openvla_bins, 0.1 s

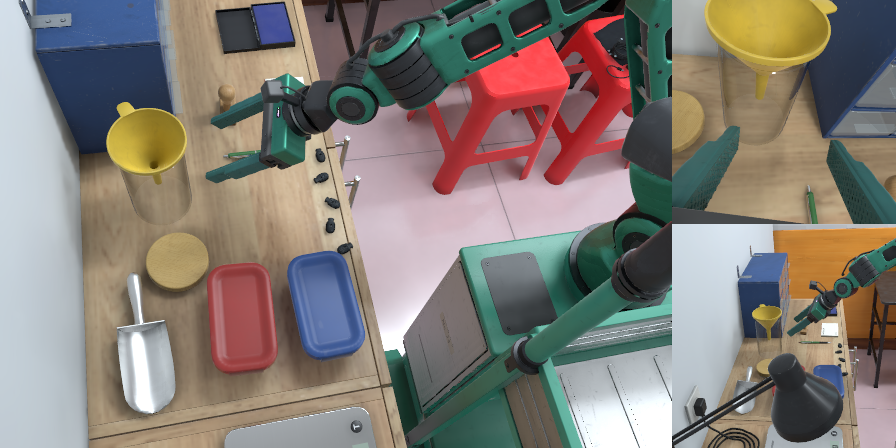R -189 -121 1022, -80 22 57, 1 -93 37, 88. Camera 997, 12 -45 -89

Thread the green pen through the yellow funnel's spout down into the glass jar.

131 126 136 129 140 119 99
